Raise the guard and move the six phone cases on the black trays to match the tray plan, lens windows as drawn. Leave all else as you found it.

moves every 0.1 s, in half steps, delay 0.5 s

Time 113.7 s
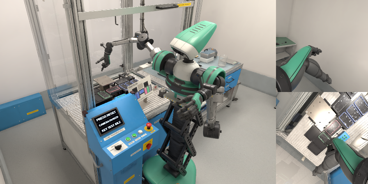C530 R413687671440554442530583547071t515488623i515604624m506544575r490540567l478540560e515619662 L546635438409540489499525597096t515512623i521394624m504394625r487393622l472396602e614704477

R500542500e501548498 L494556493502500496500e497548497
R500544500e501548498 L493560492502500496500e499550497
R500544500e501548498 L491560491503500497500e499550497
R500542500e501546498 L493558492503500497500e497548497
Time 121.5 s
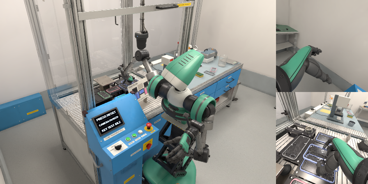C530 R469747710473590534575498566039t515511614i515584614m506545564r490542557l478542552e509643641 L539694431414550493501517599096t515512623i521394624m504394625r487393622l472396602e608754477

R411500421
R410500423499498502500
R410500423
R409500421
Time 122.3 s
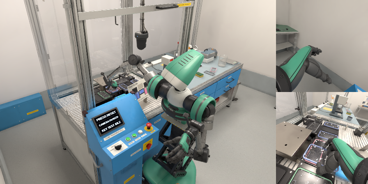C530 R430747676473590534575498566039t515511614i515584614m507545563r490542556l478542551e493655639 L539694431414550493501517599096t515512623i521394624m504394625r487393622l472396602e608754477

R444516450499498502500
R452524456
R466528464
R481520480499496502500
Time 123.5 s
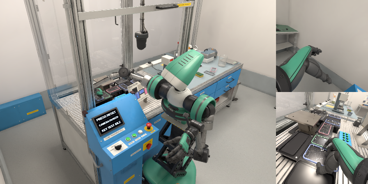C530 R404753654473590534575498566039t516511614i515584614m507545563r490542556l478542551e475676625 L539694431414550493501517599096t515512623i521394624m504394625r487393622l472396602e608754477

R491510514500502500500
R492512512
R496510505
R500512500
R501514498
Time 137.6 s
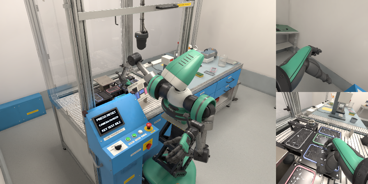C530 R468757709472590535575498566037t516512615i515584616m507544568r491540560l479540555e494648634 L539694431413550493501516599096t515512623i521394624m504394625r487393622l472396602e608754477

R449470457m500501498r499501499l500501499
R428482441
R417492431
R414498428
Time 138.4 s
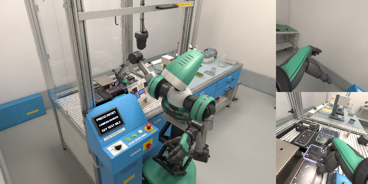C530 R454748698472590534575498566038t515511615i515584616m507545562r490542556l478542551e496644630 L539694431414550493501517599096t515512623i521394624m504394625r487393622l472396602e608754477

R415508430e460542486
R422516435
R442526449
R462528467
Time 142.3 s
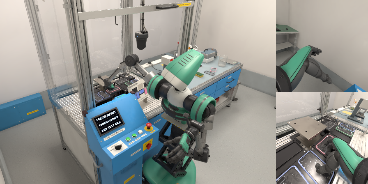C530 R427750676459590517538499593042t515508619i515587619m507543574r490540564l478540557e491645626 L539694431414550493501516599096t515512623i521394624m504394625r487393622l472396602e608754478

R516500523502460501500e562506562
R515500525502460501500e566514563
R515498525500462500500e568518562
R514500526501462498500e568524558
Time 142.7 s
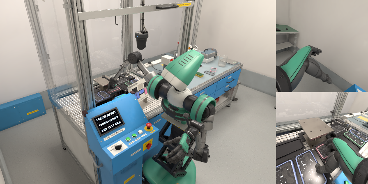C530 R429750679456590506513500599042t515508619i515587619m507543574r490540566l478540559e499642632 L539694431413550493501516599096t515512623i521394624m504394625r487393622l472396602e608754477

R514500526500460500500e566528552
R514502526500460500500e559532545
R513502528500462500500e548528535
R514504533502462501500e534528527
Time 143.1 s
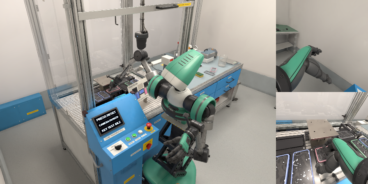C530 R432750683457590492481500598042t515508619i515587619m507543574r490540566l479539560e512644645 L539694431413550493501516599096t515512623i521394624m504394625r487393622l472396602e608754478

R516506536502464501500
R517510534500470500500
R513510528500480500500
R508506517500490500500
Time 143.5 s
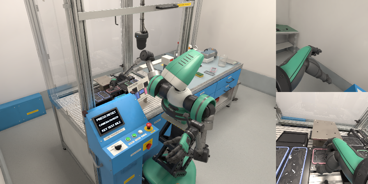C530 R434750687460590481457501590042t515508619i515587619m507543574r490540566l479539560e524650654 L539694431413550493501517599096t515512623i521394624m504394625r487393622l472396602e608754477

hold
hold
R499498497500500500500
hold
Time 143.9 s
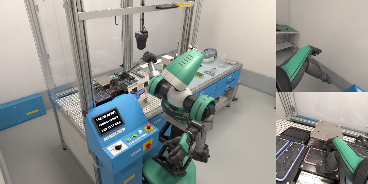C530 R437752693465590472437500578042t515508619i515587619m507543574r490540566l479539560e528656658 L539694431413550493501517599096t515512623i521394624m504394625r487393622l472396602e608754477

hold
hold
R497504492500498500500
R494510484500496500500
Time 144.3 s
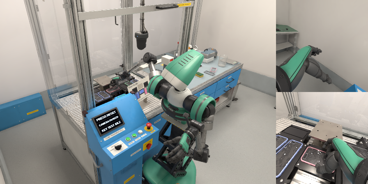C530 R438752694466590471435500576042t515508619i515587619m507543574r490540566l479539560e528656658 L539694431414550493501517599096t515512623i521394624m504394625r487393622l472396602e608754477

R496512485
R499514493
R500514500
R502514501
R502508501
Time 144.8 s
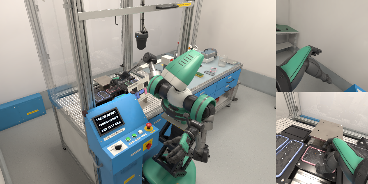C530 R437753693467589470434500575042t515508619i515587619m507543574r490540566l479539560e528657658 L539694431414550493501517599096t515512623i521394624m504394625r487393622l472396602e608754477

hold
hold
Rt499499500
R498502499t499501497i500497496
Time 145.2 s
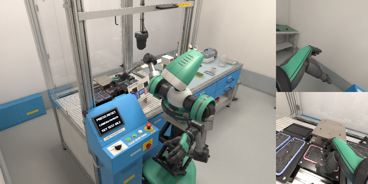C530 R437756692467589470433500575042t515508619i515587619m507543574r490540566l479539560e528659660 L539694431414550493501517599096t515512623i521394624m504394625r487393622l472396602e608754477

R500508500t499504493i500495493
R500512500t500505492i500495492
Rt500505498i500498501
R499500502t499504504i500493503m500500499r500500498l500501498
Rt499505504i500492503m500500497r500500497l500500497
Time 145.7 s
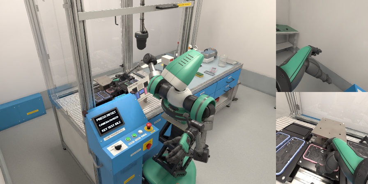C530 R437756692467589470433501575042t516508618i515586618m507543574r490540566l479539560e528659660 L539694431414550493501517599096t515512623i521394624m504394625r487393622l472396602e608754477

Rt500509498i501490496r500500497
Rt500510496i501489495m500500497r500500497l500500498
Rm500500497r500500497l501501498
R500500500t499511498i501488497m500500497l501501498
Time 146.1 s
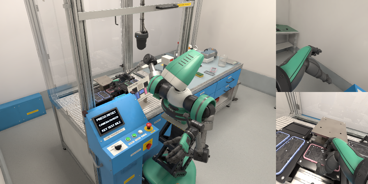C530 R437757692467589470433500575038t516511614i515584615m507543574r490540566l479539559e528660660 L539694431413550493501516599096t515512623i521394624m504394625r487393622l472396602e608754477

R500496500t499511498i502486497m500500497r500501498l500501498
R498490499t499512497i502485496m500500497r500501498l500501498
R496480500
R500470500t500514497i501484496m500501498r500501498l500501498
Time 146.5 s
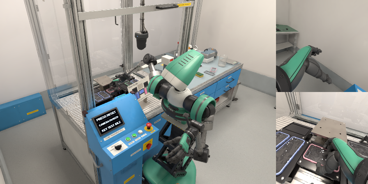C530 R437757692467589470433500575038t517511614i515585614m507544569r490540561l479540556e528660660 L539694431414550493501517599096t515512623i521394624m504394625r487393622l472396602e608754477

R512466503500506500500
R522468504499514502500t501516497i502482496m500501498r500501498
R532476508499524502500
R538482509500532500500
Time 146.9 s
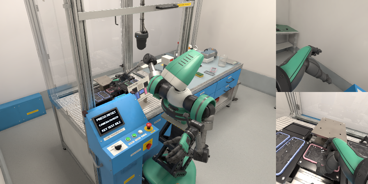C530 R437755692467590470433500575038t516511613i516584613m507544566r490541559l479541553e528658659 L539694431414550493501517599096t515512623i521394624m504394625r487393622l472396602e608754477

R535488510500536500500t500516497i502483496m500500499r499501499l500500499
R530492507500536500500
R525498507500536500500
R525500507501538498500
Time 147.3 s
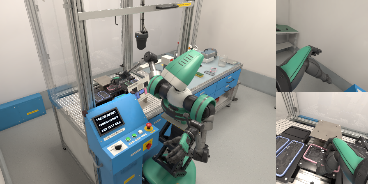C530 R442749693463589474443500582039t516511614i515584613m507545564r490542557l478542552e531653657 L539694431414550493501517599096t515512623i521394624m504394625r487393622l472396602e608754477

R523500506500538500500
R522498506500538500500e486484487
R521500507498536499500e482486487
R521502507499536497500e481488489
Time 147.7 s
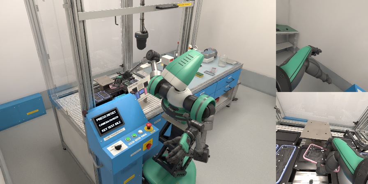C530 R447748695458589485467500594039t516511614i515584613m507545563r490543556l478542551e534649654 L539694431414550493501517599096t515512623i521394624m504394625r487393622l472396602e608754477

R521500507500538500500e484494492
R521500507500538500500
R520500509500538500500
R517500510500538500500
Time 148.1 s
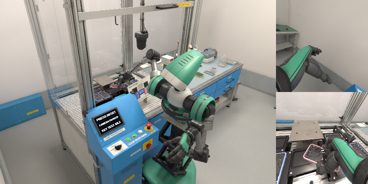C530 R452748697456590497493500600039t515511614i515584613m507545563r490543556l478542551e533646652 L539694431414550493501517599096t515512623i521394624m504394625r487393622l472396602e608754477

R517500510500538500500
R517500510500536500500
R517500510498536499500
R516502512498538499500
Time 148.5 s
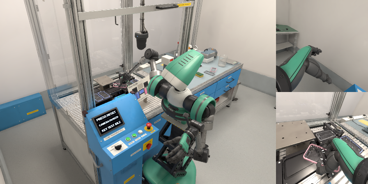C530 R456748699456590508517499599039t515511614i515584613m507545563r490543556l478542551e530645651 L539694431414550493501517599096t515512623i521394624m504394625r487393622l472396602e608754477

R518504513501538498500
R520506514501538498500
R523512517500536500500
R526518521500534500500
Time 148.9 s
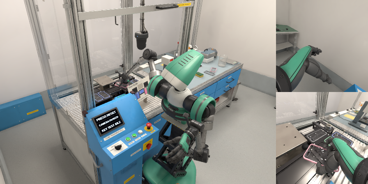C530 R460748702461590520545500589039t515511614i515584613m507545563r490543556l478542551e526646651 L539694431414550493501517599096t515512623i521394624m504394625r487393622l472396602e608754477

R523522522500526500500
R517520516500518500500
R511512509500510500500
hold
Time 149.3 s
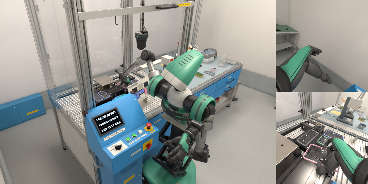C530 R465750706468590530567499574039t515511614i515584613m507545563r490543556l478542551e522648652 L539694431414550493501517599096t515512623i521394624m504394625r487393622l472396602e608754477

hold
hold
hold
hold
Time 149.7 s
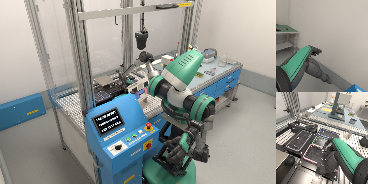C530 R468753709472590534575498566039t515511614i515584613m507545563r490543556l478542551e519652653 L539694431414550493501517599096t515512623i521394624m504394625r487393622l472396602e608754477

hold
R497508501t502516496r500501499
R493516501500498500500
R493522501
R497518501
R500510500
hold
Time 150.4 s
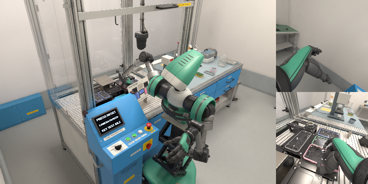C530 R468754709472590534575498566039t516511613i515584613m507545563r490543556l478542551e519652653 L539694431414550493501517599096t515512623i521394624m504394625r487393622l472396602e608754477

hold
Rt498516497
hold
hold
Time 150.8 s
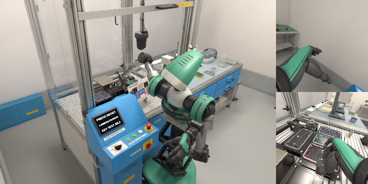C530 R467757709472590534575498567039t517511613i516584613m507545563r490543556l478542551e517654654 L539694431414550493501516599096t515512623i521394624m504394625r487393622l472396602e608754477

hold
R500500500500498500500
R501496498500496500500
R501500498
R503506499
R502508501
R500504500
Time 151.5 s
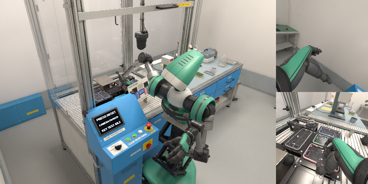C530 R467757709471590534574499567039t516511613i515584613m507545563r490543556l478542551e517654654 L539694431414550493501516599096t515512623i521394624m504394625r487393622l472396602e608754477

hold
hold
hold
hold
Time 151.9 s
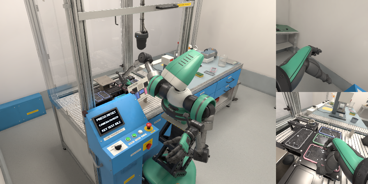C530 R467757709471590533574499568039t516511613i515584613m507545563r490543556l478542551e517654654 L539694431413550493501516599096t515512623i521394624m504394625r487393622l472396602e608754477

hold
R500500500t500508499i500491499
R500496500t500500501i500499500
R500488500t500499502i500501502
R500480500t500498503i500502503
R498476504501496498500t500497504i500504505m500500501r500499501l500500501
R496476509501490498500i500502504m500499505r500498504l501498503
R491482516500484500500m500498507r500499503l501498505
R488490521500478500500i500499501m500499507r500499506l500499503
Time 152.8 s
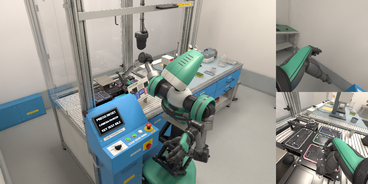C530 R467756709471590533574499568039t515510614i515584614m507545563r490543556l478542551e518653654 L539694431414550493501517599096t515512623i521394624m504394625r487393622l472396602e608754477

R489494519500480500500i500499500m500500506l500500502
R491496514500486500500i500499500r500500504l500500502
R495496506500492500500r500500502
Rm500500501r500500502l501500502
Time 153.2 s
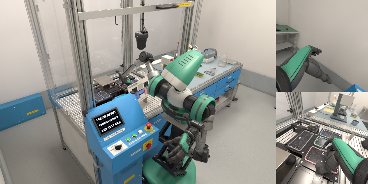C530 R466752711469590531568498574043t516507618i515588619m507543569r490542559l478540555e520651653 L539694431414550493501517599096t515512623i521394624m504394625r487393622l472396602e608754477

hold
Rl501500502
Rr500499501 B500500499
B500500489
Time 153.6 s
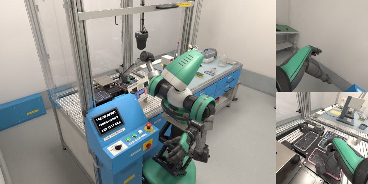C530 R464751713466590528561498580043t516507618i515587619m507543573r490541564l478540557e521651653 L539694431414550493501517599096t515512623i521394624m504394625r487393622l472396602e608754477

B500500472
B500500454
B500500444
B500500443
R500500500 B500500452
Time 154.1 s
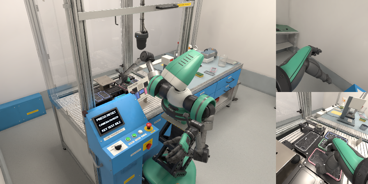C530 R466751714467590528561498579043t516507618i515587619m507543574r490540566l479540559e522651654 L538694431413550494502517599096t515512623i521394624m504394625r487393622l472396602e607754477

B500500468
hold
hold
hold
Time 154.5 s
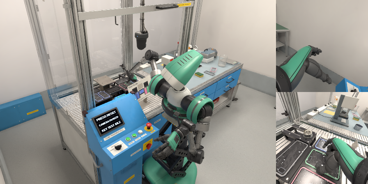C530 R492751732472590533573498568043t516507618i515587619m507543574r490540566l479540559e536651662 L517694441414550508518517597096t515512623i521394624m504394625r487393622l472396602e595754475

hold
hold
R497508495500498500500
R494516492
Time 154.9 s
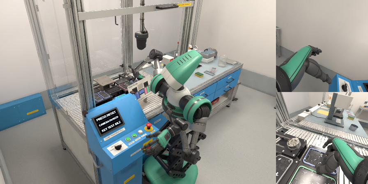C530 R498751736473590534576498565043t516507618i515587619m507543574r490540566l479540559e541651665 L512694444414550511522517596096t515512623i521394624m504394625r487393622l472396602e590754475

R495520493
R498516498
R500514500
R500512500
R500508500
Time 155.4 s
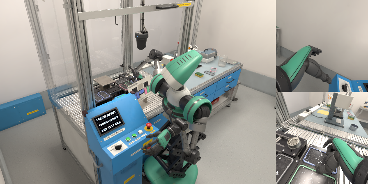C530 R498753735472590534575498566043t516507618i515587619m507543574r490540566l479540559e541651665 L513694444414550511522517596096t515512623i521394624m504394625r487393622l472396602e590754475

hold
Rt499500500
hold
R500502500t499502497i500497496
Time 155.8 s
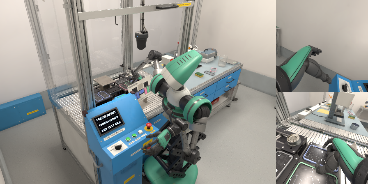C530 R498756735473590534575498566043t516507618i515587619m507543574r490540566l479540559e539653666 L513694444414550511522517596096t515512623i521394624m504394625r487393622l472396602e590754475

R500508500t499505493i500495493
R500514500t500505492i500495492
R500508500t500504500i500497502
R500500500t500505504i501493504m500500498r500500498l500500499
Rt499506504i500491502m500500497r500500497l500500497
Rt500509497i501490496m500500497r500500497
